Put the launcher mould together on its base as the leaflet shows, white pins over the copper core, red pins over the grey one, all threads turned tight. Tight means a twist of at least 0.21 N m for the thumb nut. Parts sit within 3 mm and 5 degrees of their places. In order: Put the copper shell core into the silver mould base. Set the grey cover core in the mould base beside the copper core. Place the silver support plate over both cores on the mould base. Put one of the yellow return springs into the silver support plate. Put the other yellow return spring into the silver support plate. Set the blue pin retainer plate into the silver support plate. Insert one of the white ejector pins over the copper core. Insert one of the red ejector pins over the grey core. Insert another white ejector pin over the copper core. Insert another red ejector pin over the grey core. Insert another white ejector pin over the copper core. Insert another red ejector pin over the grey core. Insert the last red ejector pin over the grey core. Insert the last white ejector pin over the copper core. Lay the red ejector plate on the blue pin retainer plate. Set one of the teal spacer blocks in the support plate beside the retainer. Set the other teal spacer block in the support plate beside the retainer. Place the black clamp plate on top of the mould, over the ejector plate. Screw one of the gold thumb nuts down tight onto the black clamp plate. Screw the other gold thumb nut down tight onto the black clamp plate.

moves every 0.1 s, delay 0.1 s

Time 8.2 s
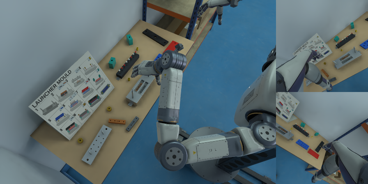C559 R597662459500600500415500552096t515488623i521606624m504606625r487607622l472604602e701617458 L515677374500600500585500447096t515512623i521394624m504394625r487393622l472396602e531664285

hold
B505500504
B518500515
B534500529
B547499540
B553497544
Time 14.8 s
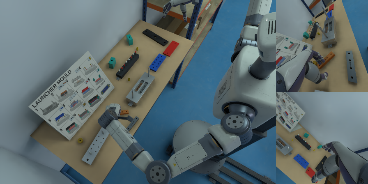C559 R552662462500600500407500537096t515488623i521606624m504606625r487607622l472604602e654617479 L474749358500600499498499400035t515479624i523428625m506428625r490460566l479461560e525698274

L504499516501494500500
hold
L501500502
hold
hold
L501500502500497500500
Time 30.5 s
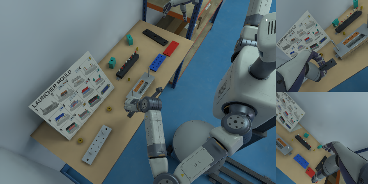C559 R552662462500600500407500537096t515488623i521606624m504606625r487607622l472604602e654617479 L499725363497600501582503443017t515469624i524438625m507438626r490458556l478458551e527689265

L515486552501498504500
L515487552502498504500
L515487551502498505500
L516489552502499505500
L516497551501499505500e491503557
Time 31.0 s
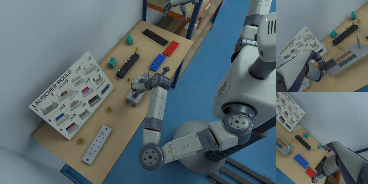C559 R552662462500600500407500537096t515488623i521606624m504606625r487607622l472604602e654617479 L505720386490599503583510446017t515469624i524438625m507438626r489458556l478458551e518692288

L515508548501498505500e496506552
L511526536e501512535
L507541522
L503546509501500500500
L501542503
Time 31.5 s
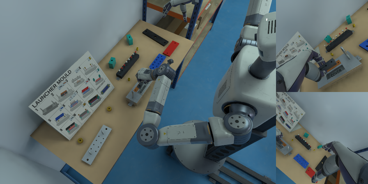C559 R552662462500600500407500537096t515488623i521606624m504606625r487607622l472604602e654617479 L511733405485599503584515447017t515469624i524438625m507438626r489458556l478458551e518700310

L501531500
L501519500
L500508500
hold
L500499499
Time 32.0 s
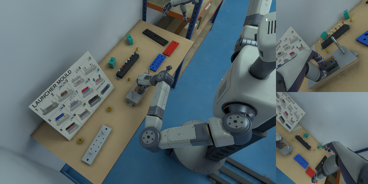C559 R552662462500600500407500537096t515488623i521606624m504606625r487607622l472604602e654617479 L511743405485599504584515447017t515469624i524438625m507438626r489458556l478458551e520705308

hold
hold
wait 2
L501501500499500502500
L501503500499501503500
L501504500
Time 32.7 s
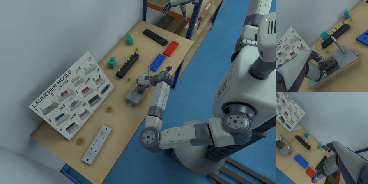C559 R552662462500600500407500537096t515488623i521606624m504606625r487607622l472604602e654617479 L511743405483599503583516447017t515469624i524438625m507438626r489458556l478458551e520705308

L501504500
L501503501
L501501502
L500500501502500499500e499498498
L500501499503500498500
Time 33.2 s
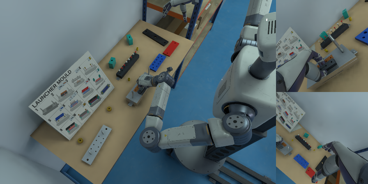C559 R552662462500600500407500537096t515488623i521606624m504606625r487607622l472604602e654617479 L511745405483598504583517447017t515469624i524438625m507438626r489458556l478458551e520706309

L501501498503500498500
L502500498501500498500
L500499500498500496500t500480494i499508498m499511495r500499500
L498500501496500493500
L498500501494500491500
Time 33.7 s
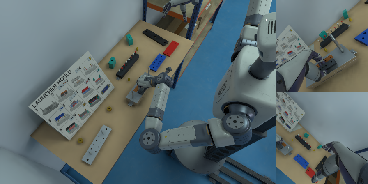C559 R552662462500600500407500537096t515488623i521606624m504606625r487607622l472604602e654617479 L511745405488599505584513447017t515469624i524437625m506438626r490457556l478458551e520706307

L497500501494500491500
L498499501496500494500
L499500501t500485495i499507498m500509496
L500500500t500495499i500502500m500503499
Lt500501500i500499500m500499500
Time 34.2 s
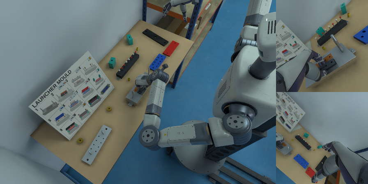C559 R552662462500600500407500537096t515488623i521606624m504606625r487607622l472604602e654617479 L511746405498600498584501446017t515469624i524437625m506438626r490457556l478458551e519704310

Lt500503500i500497500m500497500
Lt500504500i500495500m500495500
Lt500505500i500495500m500494500r500502503l501502502
Lr500503504l500501502
Lr500502507l501502506
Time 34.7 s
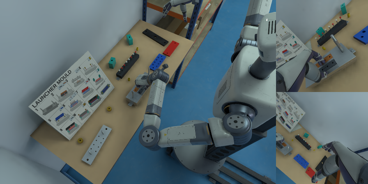C559 R552662462500600500407500537096t515488623i521606624m504606625r487607622l472604602e654617479 L511746405498600498584501446029t515475624i524431625m506431626r490459558l478459553e519704310

Ll500501504
Lr500501503
Lr500500502l500500502
Lr500500502
hold
Lr500500502l501500502
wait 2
L500494500
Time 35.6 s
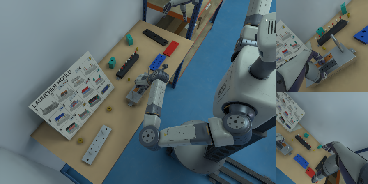C559 R552662462500600500407500537096t515488623i521606624m504606625r487607622l472604602e654617479 L511746405498600498584501446030t515476624i524431625m506430626r490460566l479461559e519704310

L500485500t500506500i500494500m500495499
L499471500t500518500i500482500m500483499
L498460498t500519500i500481500m500481500e492479502
L493454491e491475495
L486457481m500495500e492476484
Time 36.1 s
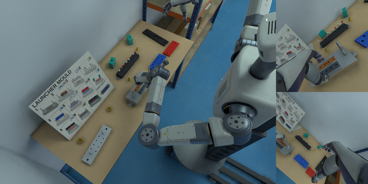C559 R552662462500600500407500537096t515488623i521606624m504606625r487607622l472604602e654616479 L510733405498600499584501446064t515492625i524413626m506413625r490460566l479461560e517697310

L477473469500499499500e496484470
L470490460500498499500e501493459
L467506456500498499500e506500453
L467512455500498500500e509500452
L468514456e511499455
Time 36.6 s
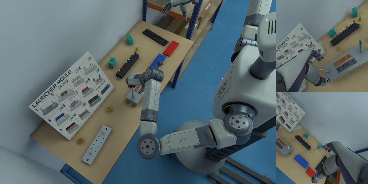C559 R552662462500600500407500537096t515488623i521606624m504606625r487607622l472604602e654617479 L499725389499600499586500448070t515496624i524411625m506411625r490460566l479461560e517693295

L467515456500498500500e513500457
L467515456e514499460
L467515456501498500500e515497463
L467515456
L467515456500498500500
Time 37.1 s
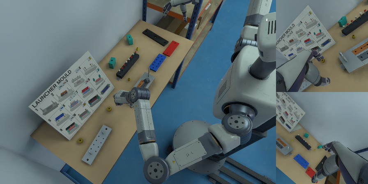C559 R552662462500600500407500537096t515488623i521606624m504606625r487607622l472604602e654617479 L483732367499600499587500451070t515496624i524411625m506411625r490460566l479461560e523692274

L467515456500498499500
L467514457
L467515456500498500500
L467514456500498500500
L467515456500498500500
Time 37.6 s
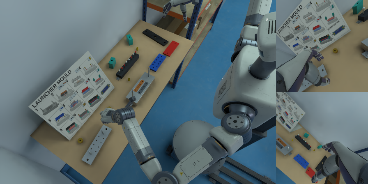C559 R552662462500600500407500537096t515488623i521606624m504606625r487607622l472604602e654617479 L465741342500600499589500453070t515496624i524411625m506411625r490460566l479461560e531691260

L468514457500498500500e506495490
L470514459
L472512463500499500500
L479509472500499500500
L487505483
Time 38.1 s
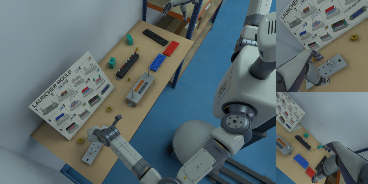C559 R552662462500600500407500537096t515488623i521606624m504606625r487607622l472604602e654617479 L451747323501600499589499455070t515496624i524411625m506411625r490460566l479461560e533690257

L494502492
hold
hold
hold
L500505500
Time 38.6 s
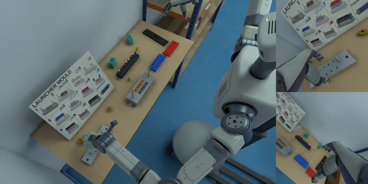C559 R552662462500600500407500537096t515488623i521606624m504606625r487607622l472604602e654617479 L447748319500600499590499456070t515496624i524411625m506411625r490460566l479461560e533690257

L500510500
L500517500
L500519500
L500516500
L500511500
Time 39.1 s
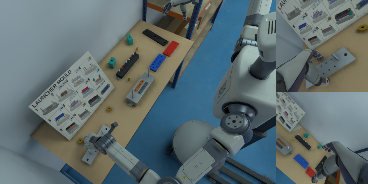C559 R552662462500600500407500537096t515488623i521606624m504606625r487607622l472604602e654617479 L447755319500600499590499456070t515496624i524411625m506411625r490460566l479461560e533693258

hold
hold
hold
Lt500487500i500512500m500512500
hold
L500500500t500488500i500511500m500511500
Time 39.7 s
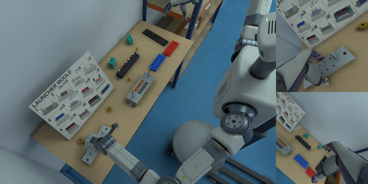C559 R552662462500600500407500537096t515488623i521606624m504606625r487607622l472604602e654617479 L447757319500600499590499456057t515490625i524417626m506417626r490460566l479461560e533693259

Lt501494500i499501500m500502499r500500499
Lt501481498i499507499m499507498r500500497l500500497
Lt502469494i498513498m499513496
Lt503469493i499514498r500500497
Lt503468492i499517497m500517496r500500497l501499498
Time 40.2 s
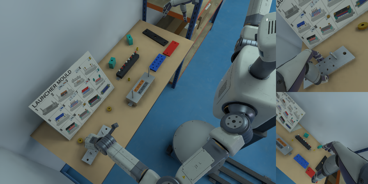C559 R552662462500600500407500537096t515488623i521606624m504606625r487607622l472604602e654617479 L447757319501600499590499456052t515486625i524419625m506419625r490460563l479461557e533693259

Lt503468492l501499498
L500500500501499500500r500500497l501499498
Lr500500497l500500498
hold
L500499501r500499497l500500498
L500493501
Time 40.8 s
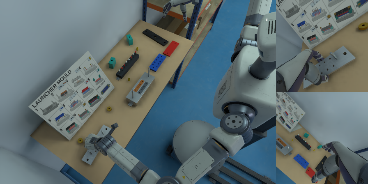C559 R552662462500600500407500537096t515488623i521606624m504606625r487607622l472604602e654617479 L447757319501600500590499457052t515486624i524420625m507419625r490460559l479460553e533693259

L500485501
L499469500500500501500r500499499l500499499
L501456501
L505447507e499481494
L510446514r500499499l500499499e497481497
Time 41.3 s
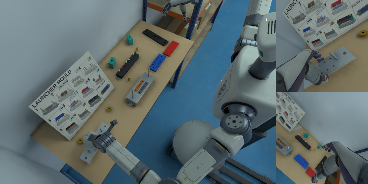C559 R552662462500600500407500537096t515488623i521606624m504606625r487607622l472604602e654617479 L448742320500600500590500457052t515486624i524420625m507419625r490458557l478459552e533688256

L517453525500501500500e496485500
L524464534
L529476542500502500500
L531483545500502500500
L532487545500502499500
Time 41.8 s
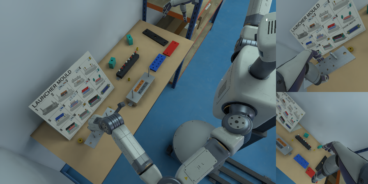C559 R552662462500600500407500537096t515488623i521606624m504606625r487607622l472604602e654617479 L458726334500600500589500455052t515486624i524420625m507419625r490458556l478458551e531684258

L532487546
L532487546500502500500
L533488547e485501525
L532488546500502500500e484498528
L532488546e484499531
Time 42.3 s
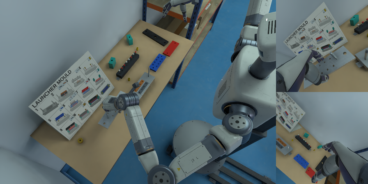C559 R552662462500600500407500537096t515488623i521606624m504606625r487607622l472604602e654616479 L475720360500600500588500452052t515486624i524420625m507419625r490458556l478458551e523685270

L532488546500502499500e484500535
L532488546e485501537
L532488546500502500500e486500540
L533488546500502500500e487496543
L533488546500502500500
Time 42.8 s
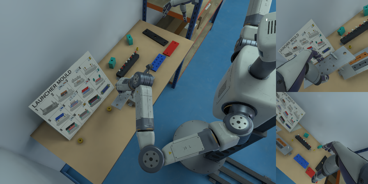C559 R552662462500600500407500537096t515488623i521606624m504606625r487607622l472604602e654617479 L490715381500600500587500450052t515486624i524420625m507419625r490458556l478458551e517686285

L532488546
L531491545500502500500
L529495542
L523508532
L516520521
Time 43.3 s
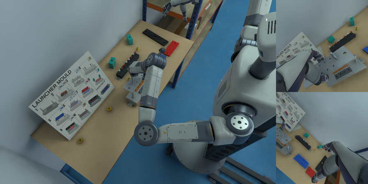C559 R552662462500600500407500537096t515488623i521606624m504606625r487607622l472604602e654617479 L505712403500600500585500448052t515486624i524420625m507419625r490458556l478458551e513684308

L508523510e502510506
L503516503
L500508500
hold
hold
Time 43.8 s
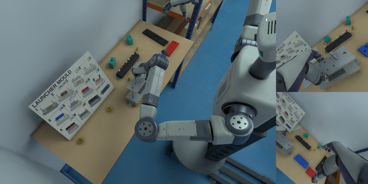C559 R552662462500600500407500537096t515488623i521606624m504606625r487607622l472604602e654617479 L508720407500600500585500448052t515486624i524420625m507419625r490458556l478458551e514688314

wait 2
L501501500500501500500
L501506500499501500500
L500512500
L500517500
L500522500
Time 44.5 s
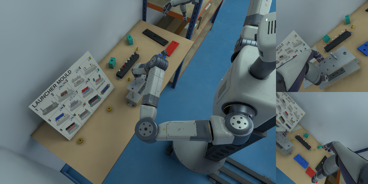C559 R552662462500600500407500537096t515488623i521606624m504606625r487607622l472604602e654617479 L508723407500600499585499447052t515486624i524420625m507419625r490458556l478458551e514690313

L501526499
L500527500
L500528500e504512497
L500527500e504512497
L501526500e504511498
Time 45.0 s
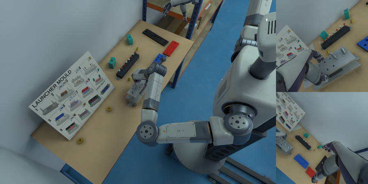C559 R552662462500600500407500537096t515488623i521606624m504606625r487607622l472604602e654616479 L508738407500600499585499447052t515487624i524420625m507420625r490458556l478458551e517697312

L501521500e503509498
L500514500t502475495i499512498m499513497r500499500
L500507500t501491499i500504500m500504499r500499500
Lt500501500i500499500m500499500r500501500
Lt500503500i500497500m500497500r500501500
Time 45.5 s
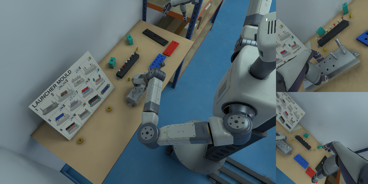C559 R552662462500600500407500537096t515488623i521606624m504606625r487607622l472604602e654617479 L508746407500600499585499447053t515487624i524420625m506420625r490457556l478458551e518700311

Lt500504500i500495500m500495500
Lt500508500i500492500m500492500r500501504l501502502
Lt500505500i500496500m500496500r500501503l501503504
Lt500502500m500499500r500501507l500502504
Ll500501503
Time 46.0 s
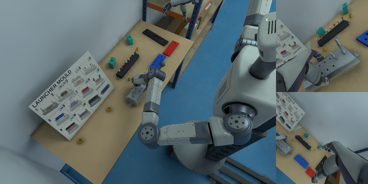C559 R552662462500600500407500537096t515488623i521606624m504606625r487607622l472604602e654617479 L508746407500600499585499447068t515495624i524412625m507412625r491459559l479460554e518700312

Lt500499500
Lr500500502l500500502
Lr500500502
Ll500500502
hold
L500497500r500500501l501500502
L499492501
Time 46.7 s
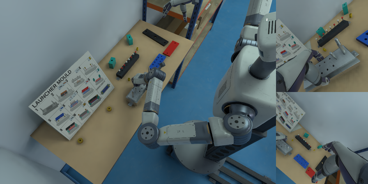C559 R552662462500600500407500537096t515488623i521606624m504606625r487607622l472604602e654617479 L508746407500600499585499447067t515494624i524412625m507413625r490460565l478461558e518700312

L495486505500498500500
L488482512500495500500
L479484522500491500500t500488500i499512500m500512500
L470489531500488500500
L467496534500487500500t500489500i500512500m500512500e504491541
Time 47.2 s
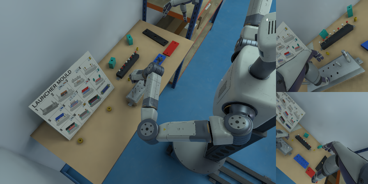C559 R552662461500600500407500537096t515488623i521606624m504606625r487607622l472604602e654617479 L503739412500600499588499453062t515492625i524415625m507415625r491460566l479461559e517697317

L468501531501487501500t500490500i500512500m500512500e506493539
L475509525501489501500t500491500i500507500m500505500e508498532
L483517517501493501500t500492500i500505500m500506500
L490520510t500496500i500503500
L495519504t500498499m500503499
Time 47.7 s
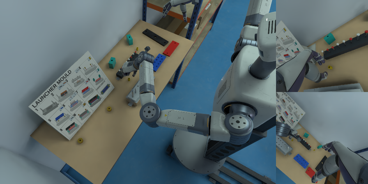C559 R552662462500600500407500537096t515488623i521606624m504606625r487607622l472604602e654616479 L489743426501600500596499471028t515474625i524432625m507432626r491460566l479461559e521696336

L498513501t501488497i499508499m500507498r500500498l500500499
Lt500499500i500501500m500501500r499500500l500500501
Li500499500m500499501
Lr500500501
hold
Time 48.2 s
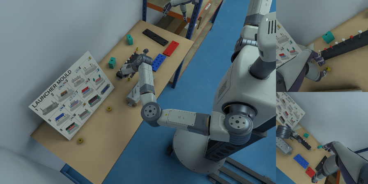C559 R552662462500600500407500537096t515488623i521606624m504606625r487607622l472604602e654616479 L488747427500600500596500471021t515471624i523435625m507435625r490460566l479461560e521698336

L500501500
L500505500
L500510500
L501515500
L500519500
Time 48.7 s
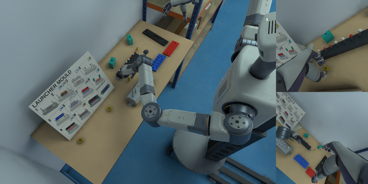C559 R552662462500600500407500537096t515488623i521606624m504606625r487607622l472604602e654617479 L488749427500600500596500471023t515472624i523434625m507434626r490460566l479461560e522699336

L500517500
L500511500
L500505500
L500502500
hold
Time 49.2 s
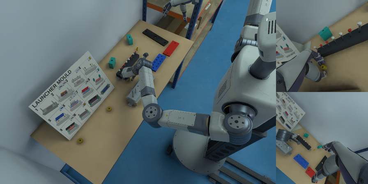C559 R552662462500600500407500537096t515488623i521606624m504606625r487607622l472604602e654616479 L488755427500600500596500471023t515472624i523434625m507434626r490460566l479461560e523702336

Lt500494500i500505500m500506500
hold
Lt500494500i500505500m500506500
Lt500495500i500505500m500506500
Lt500495500i500505500m500506500
Lt500500499i500505500m500501499
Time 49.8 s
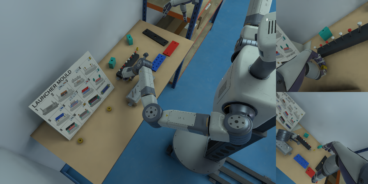C559 R552662462500600500407500537096t515488623i521606624m504606625r487607622l472604602e654616479 L488755427500600500596500471010t515466625i524441626m507441626r490460566l479461560e523702336

Lt500497499i500501500m500503499
Lt501492498i499502499m499504498r500500498l500500498
Lr500500497
Ll500500497
Lt500494498i500503499r500500497
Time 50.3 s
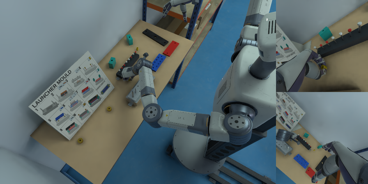C559 R552662462500600500407500537096t515488623i521606624m504606625r487607622l472604602e654616479 L488755427500600500596500471008t515465625i523442626m506442626r490460564l479461558e523702336

Lr500500497l501500498
Ll501499498
hold
L500497500r499499499l500499498
L500490500
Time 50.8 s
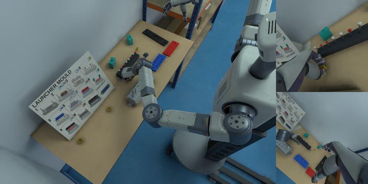C559 R552662462500600500407500537096t515488623i521606624m504606625r487607622l472604602e654616479 L488755427500600500596500471007t515465624i524442626m506443626r490459561l479460555e523702336

L501478500e494488499
L504465499e492483498
L512456497e491481496
L523454495e492482495
L534459492i499504498r500499499
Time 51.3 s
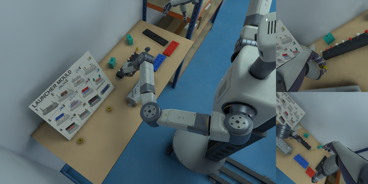C559 R552662462500600500407500537096t515488623i521606624m504606625r487607622l472604602e654617479 L491740426500600500596500471007t515465624i524442626m506443626r490459560l479459554e520696335

L543467490t501493498
L547476489t501492498m500504498r500499498l500500499
L546483490
L536490492l500500499e500499501
L522498495i499504499
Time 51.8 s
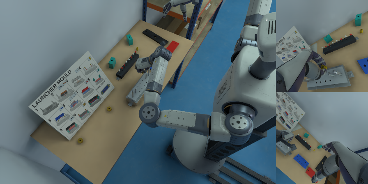C559 R552662462500600500407500537096t515488623i521606624m504606625r487607622l472604602e654617479 L514726421500600501596501471007t515465624i524442625m506443626r490458558l478459553e519693333

L510502498
Lt500495498i499503499m500503499
hold
L500500500r500500501l501500501
Lt501494499
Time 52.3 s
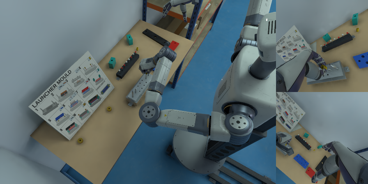C559 R552662462500600500407500537096t515488623i521606624m504606625r487607622l472604602e654617479 L516727421500600500596500471008t515465624i523442625m506443626r490458558l478459553e519693334

hold
L499502500500499499500
L499505500500499498500
L500508500
L500511500
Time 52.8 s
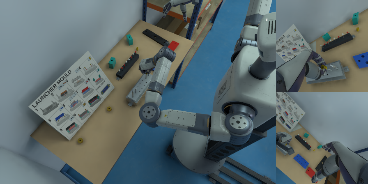C559 R552662462500600500407500537096t515488623i521606624m504606625r487607622l472604602e654617479 L516728421502600500596498472008t515465625i523442625m506443626r490458559l479459554e519694334

L500516500
L500521500
L500523500
L500523500
L500518500
